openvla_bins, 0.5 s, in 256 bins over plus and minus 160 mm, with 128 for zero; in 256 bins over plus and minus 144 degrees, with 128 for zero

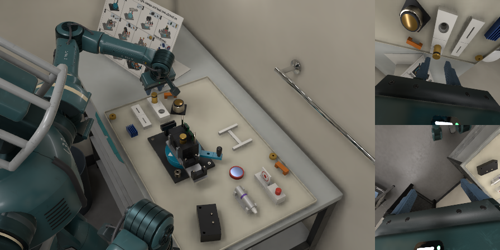R -59 295 779, 0 69 72, 12 -72 69, 110. L -121 -128 1481, -22 35 91, -87 35 -34, 36. Base. Camera 1935, 0 -69 -72

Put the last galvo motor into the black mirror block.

128 128 128 128 128 128 255 127 127 133 128 128 129 83 128 128 128
